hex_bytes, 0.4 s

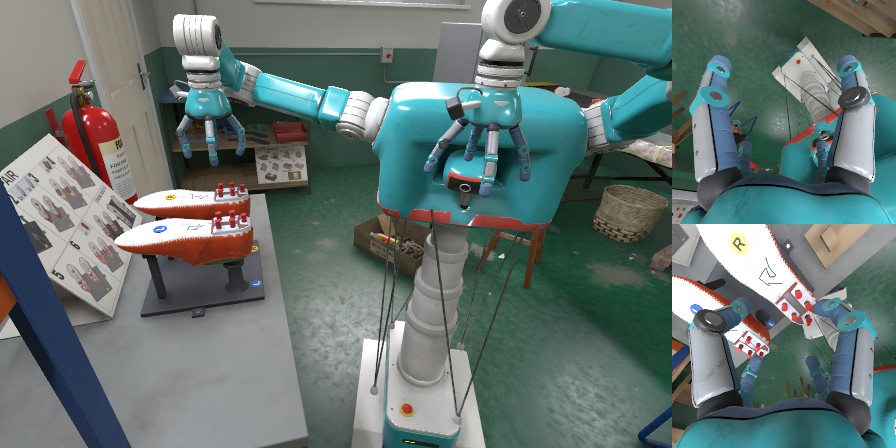R -249 254 725, -1 100 0, 97 1 26, 88, tips 0 -52 124, 49 0 124, 0 50 124, -50 0 124. L 228 208 532, 0 100 0, -99 0 16, 126, tips 0 73 123, 73 0 123, 0 -73 123, -73 0 123. Base. Camera 535, 1 51 86, 100 -2 0

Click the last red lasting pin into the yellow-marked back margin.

7CE7547327F5800801354800800800800800800800800800800800800800800800800800800000800800800800800800800800800800800800800800800
